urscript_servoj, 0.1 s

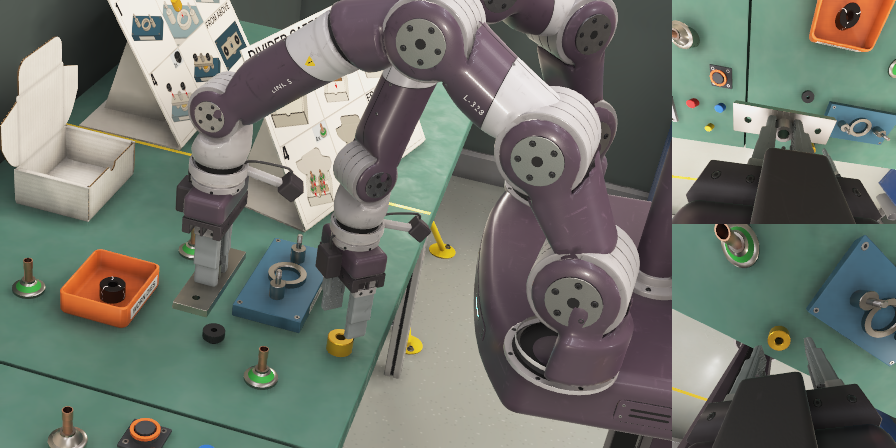R joints -35 15 40 106 -1 19 1, 317 -13 54, 0 -1 -100, 58 -82 1, 56. L joints -14 26 19 85 0 49 6, 485 82 158, 0 0 -100, -14 -99 0, 24. Torso joints 703. Base. Camera 276 1213 948, 5 -85 -52, -98 -13 12
servoj([-0.6085, 0.2582, 0.6955, 1.8573, -0.0219, 0.3364, 0.0153]) # right
rq_move(102) # right
servoj([-0.2509, 0.4621, 0.3365, 1.4883, -0.0020, 0.8537, 0.1117]) # left
rq_move(191) # left
set_torso([0.703])
set_base([0.000, 0.000, 0.0000])

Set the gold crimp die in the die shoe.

servoj([-0.6067, 0.2563, 0.6989, 1.8609, -0.0113, 0.3285, 0.0041]) # right
servoj([-0.2511, 0.4581, 0.3356, 1.4905, -0.0017, 0.8562, 0.1117]) # left
rq_move(254) # left
set_base([0.000, 0.000, 0.0001])
